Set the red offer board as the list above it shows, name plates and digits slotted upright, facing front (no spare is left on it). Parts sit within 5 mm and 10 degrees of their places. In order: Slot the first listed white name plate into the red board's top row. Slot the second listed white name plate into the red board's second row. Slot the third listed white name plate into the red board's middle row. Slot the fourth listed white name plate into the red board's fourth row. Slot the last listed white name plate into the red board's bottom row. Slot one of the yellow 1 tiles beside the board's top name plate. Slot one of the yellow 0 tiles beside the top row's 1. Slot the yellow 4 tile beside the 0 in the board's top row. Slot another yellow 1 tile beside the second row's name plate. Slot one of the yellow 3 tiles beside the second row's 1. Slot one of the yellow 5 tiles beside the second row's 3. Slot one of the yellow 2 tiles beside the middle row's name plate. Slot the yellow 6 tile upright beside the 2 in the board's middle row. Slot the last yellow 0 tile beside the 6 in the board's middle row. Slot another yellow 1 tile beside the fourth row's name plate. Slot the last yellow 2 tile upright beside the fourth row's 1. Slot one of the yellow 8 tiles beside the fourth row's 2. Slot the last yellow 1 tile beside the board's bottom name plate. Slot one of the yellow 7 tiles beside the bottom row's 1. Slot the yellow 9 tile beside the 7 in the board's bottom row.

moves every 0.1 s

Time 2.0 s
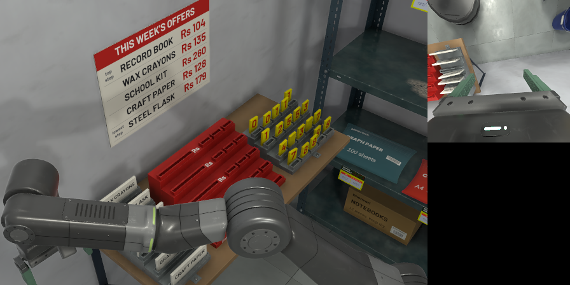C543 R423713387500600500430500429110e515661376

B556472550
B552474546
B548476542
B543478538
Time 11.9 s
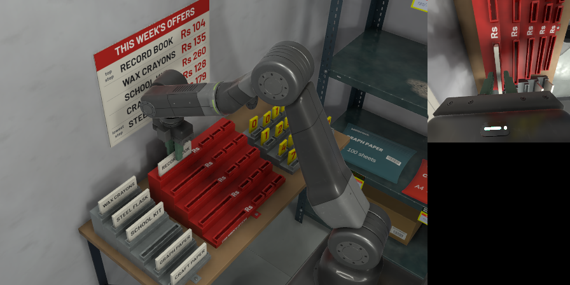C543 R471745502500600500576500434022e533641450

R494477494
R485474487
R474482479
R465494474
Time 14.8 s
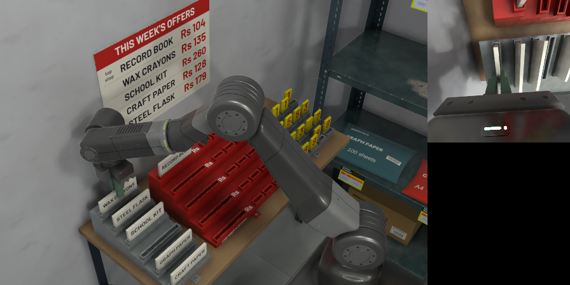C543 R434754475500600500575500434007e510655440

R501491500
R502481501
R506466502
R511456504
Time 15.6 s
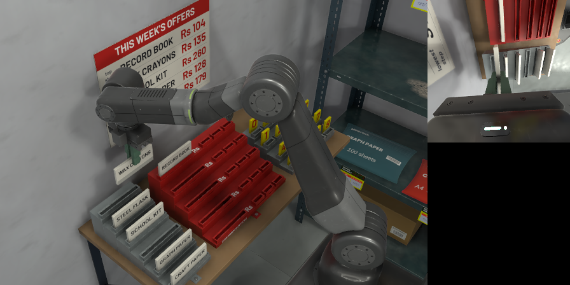C543 R449729481499600500575501434007e526643439

R551495520
R551506520500500499500
R548516519
R544524518
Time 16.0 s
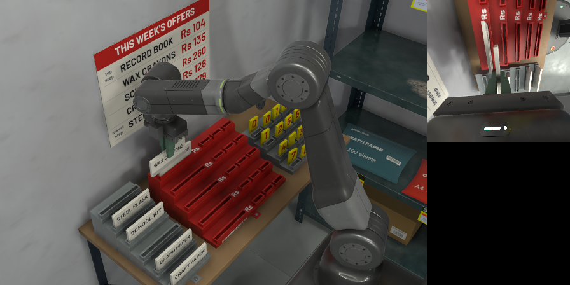C543 R471733490500600500576500434007e539636441

R538532515
R529536511
R517531506
R508521502
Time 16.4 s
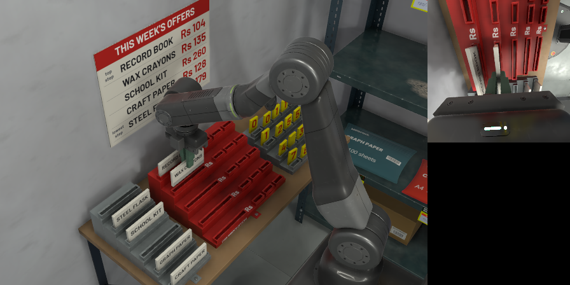C543 R481747494500600500576500434007e540636444

R503510500
hold
hold
hold
R501502499
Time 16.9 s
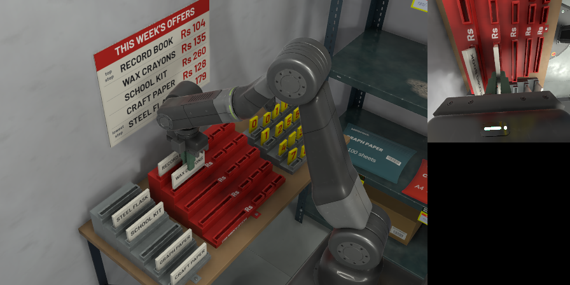C543 R481749494500600500576500434007e539637445

R501506499
R501509499
R501510499
R501507499
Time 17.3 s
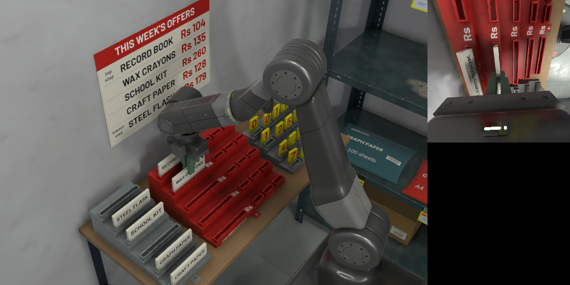C543 R481752494500600500575500434007e538638446

R501503499500500500515
hold
R501500500
hold
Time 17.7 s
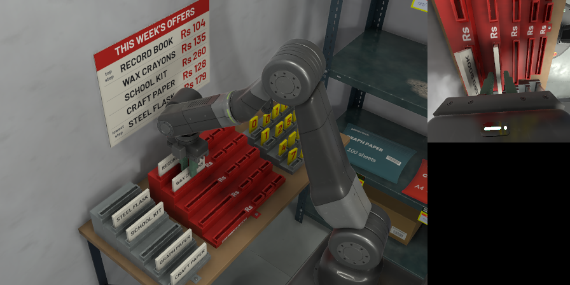C543 R481754494500600500575500434022e537638446

hold
hold
R501493499
R500485498
R494477491
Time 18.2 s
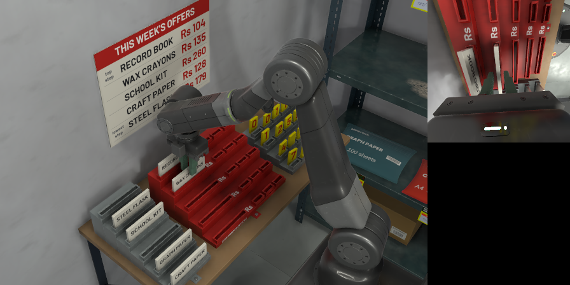C543 R481751494500600500575500434022e538637445

R487474482
R480480472
R474490465
R472499461
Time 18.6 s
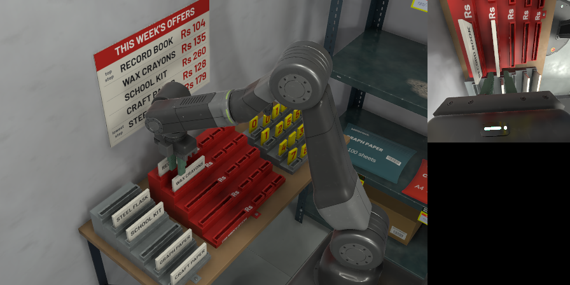C543 R474743485500600500575500434022e539636439

R472505461
R473510462
R473514464
R476518468
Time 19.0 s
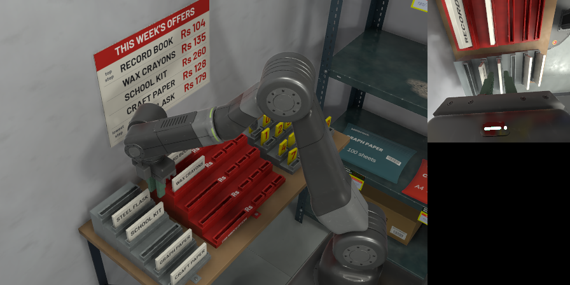C543 R460747466501600500575500434022e531639434

R480521473
R487518482
R495513491
R500506498
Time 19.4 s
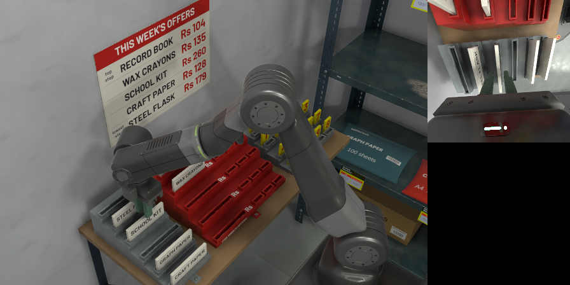C543 R453755458501600500575500434022e524643431

R501501500
R501499500
hold
R502500500
R502507500500500501500
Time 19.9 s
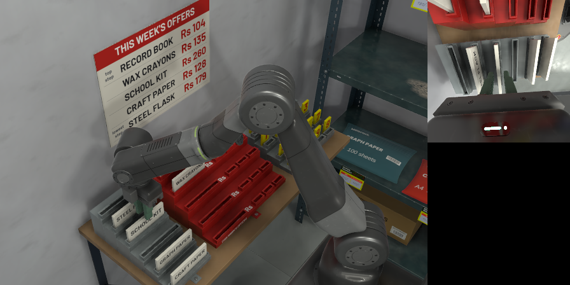C543 R453756458500600500575500434022e524643431

R502514501
R502515501
R501512500
R501507500
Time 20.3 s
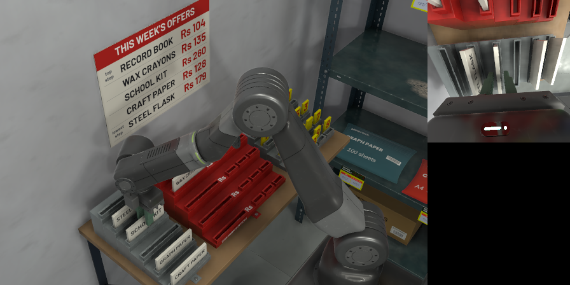C543 R453762458500600500575500434022e521645432

hold
hold
R502498500500500501478
hold
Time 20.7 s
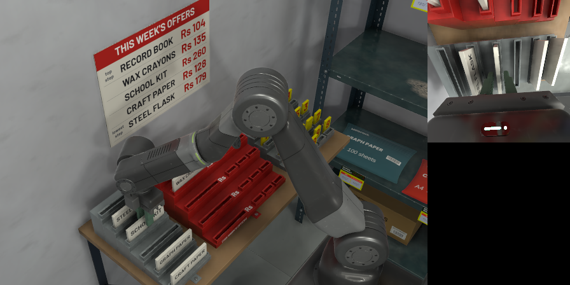C543 R453762458499600500575501434022e521645432

hold
hold
hold
hold
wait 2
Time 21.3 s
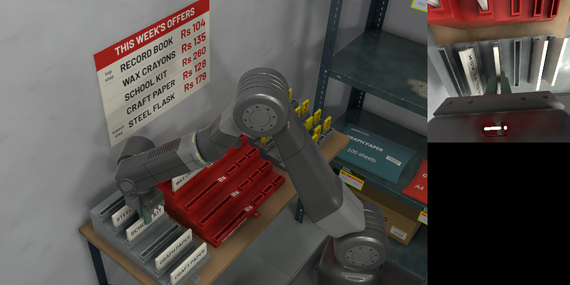C543 R453762458499600500575501434007e521645432

R501492500
R501483500
R503470501
R507463504
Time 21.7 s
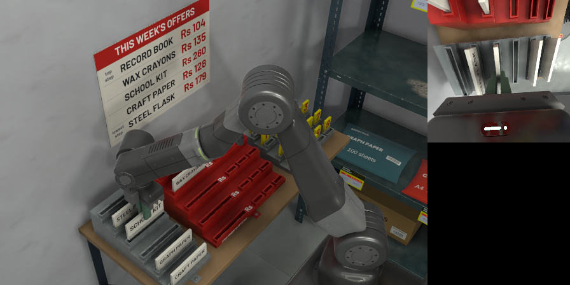C543 R453755458499600500575501434007e525643431

R521471515
R535485525
R541495530
R542501531
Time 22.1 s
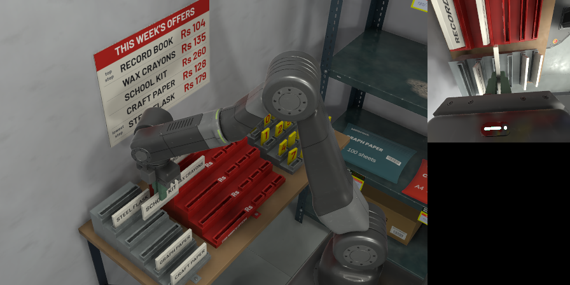C543 R466747467498600500575501434007e536637434

R543505531500500499500
R542507530
R539510528
R535513525
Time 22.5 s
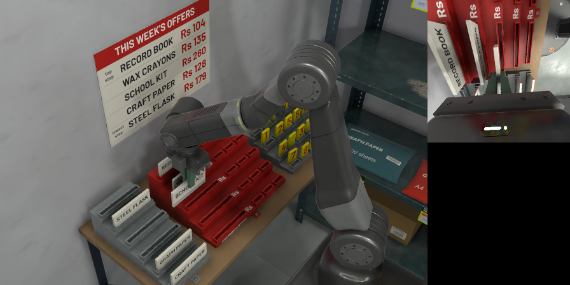C543 R484751480499600499575500434007e543634439

R525513517
R514510509
R506506504
hold
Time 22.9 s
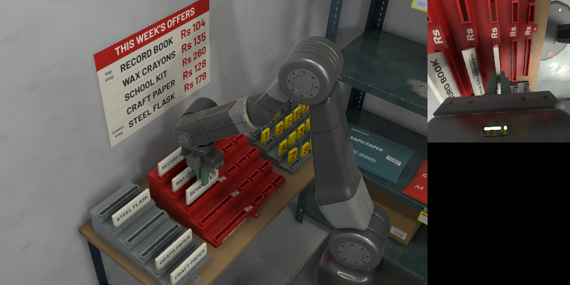C543 R491755485499600500575500434007e544634441

hold
hold
R500502499
R500506499
R500509499
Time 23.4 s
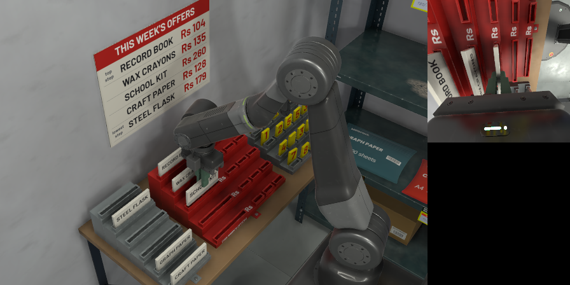C543 R491757485499600500575500434007e543635442

R501510499
R501507499
R501504500501500500515
hold
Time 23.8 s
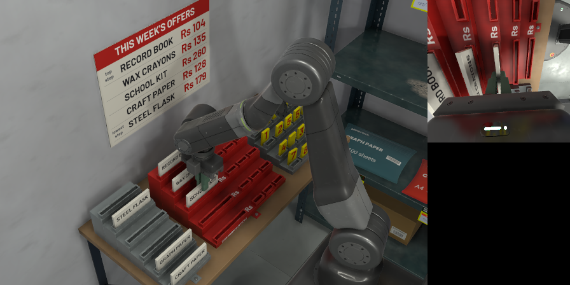C543 R491760485500600500575501434007e541636443

hold
hold
hold
R500499499
hold
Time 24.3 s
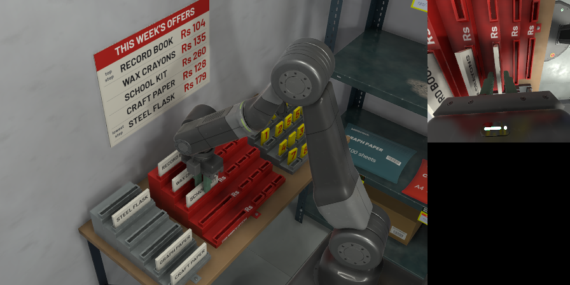C543 R491760485500600501575501434022e541636443

hold
hold
R501493500
R501486499
